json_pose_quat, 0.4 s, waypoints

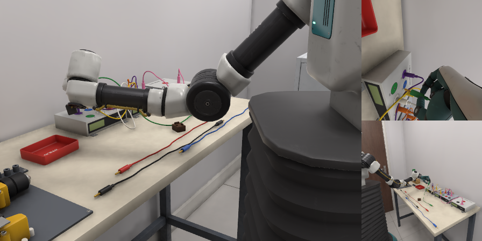R 572 -485 109, -26 -78 -57, 94 -35 4, 0, tips 18 35 106, 19 56 108, 7 45 62, -10 43 56, -22 42 50. Base. Camera 250 531 390, 5 -94 -33, -100 -5 -1
{"arm": {"position": [0.572, -0.485, 0.109], "rotation": [0.279, 0.732, 0.499, -0.369], "gripper": 0.000, "thumb": [0.018, 0.035, 0.106], "index": [0.019, 0.056, 0.108], "middle": [0.007, 0.045, 0.062], "ring": [-0.010, 0.043, 0.056], "little": [-0.022, 0.042, 0.050]}, "base": [0.000, 0.000, 0.000]}

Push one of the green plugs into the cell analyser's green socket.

{"arm": {"position": [0.573, -0.489, 0.102], "rotation": [0.308, 0.708, 0.485, -0.410], "thumb": [0.018, 0.040, 0.103], "index": [0.020, 0.050, 0.104], "ring": [-0.010, 0.044, 0.055]}}
